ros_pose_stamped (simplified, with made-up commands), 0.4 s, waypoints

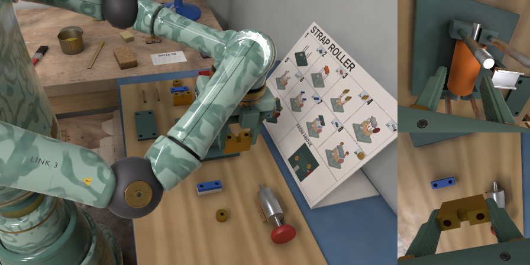R 538 -157 185, 0 0 -100, 100 0 0, 58. L 530 34 83, -21 3 -98, -98 0 21, 46. Base. Camera 330 -609 686, 19 69 -70, 97 -23 3
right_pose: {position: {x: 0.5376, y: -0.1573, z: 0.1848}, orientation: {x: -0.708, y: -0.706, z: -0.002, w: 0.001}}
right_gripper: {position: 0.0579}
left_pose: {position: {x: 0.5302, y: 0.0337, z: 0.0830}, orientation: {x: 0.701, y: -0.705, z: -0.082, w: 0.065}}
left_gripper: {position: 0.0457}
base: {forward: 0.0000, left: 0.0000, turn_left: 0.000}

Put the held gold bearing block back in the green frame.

right_pose: {position: {x: 0.5361, y: -0.1505, z: 0.1857}, orientation: {x: -0.708, y: -0.706, z: -0.002, w: 0.000}}
right_gripper: {position: 0.0459}
left_pose: {position: {x: 0.5327, y: 0.0368, z: 0.1445}, orientation: {x: 0.701, y: -0.706, z: -0.080, w: 0.065}}
